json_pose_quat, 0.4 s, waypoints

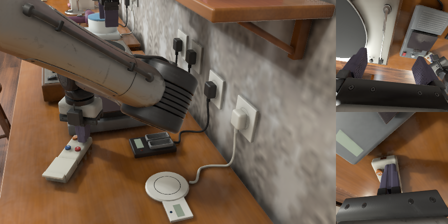R 240 123 38, 0 0 -100, 88 -48 0, 0. L 367 407 266, 0 0 -100, 0 -100 0, 94. Camera 194 -619 519, 31 82 -49, 94 -33 4
{"right": {"position": [0.240, 0.123, 0.038], "rotation": [0.001, 0.860, 0.510, -0.001], "gripper": 0.000}, "left": {"position": [0.367, 0.407, 0.266], "rotation": [0.000, -1.000, 0.000, 0.000], "gripper": 0.094}}

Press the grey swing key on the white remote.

{"right": {"position": [0.240, 0.124, 0.037], "rotation": [0.001, 0.860, 0.509, 0.000]}}
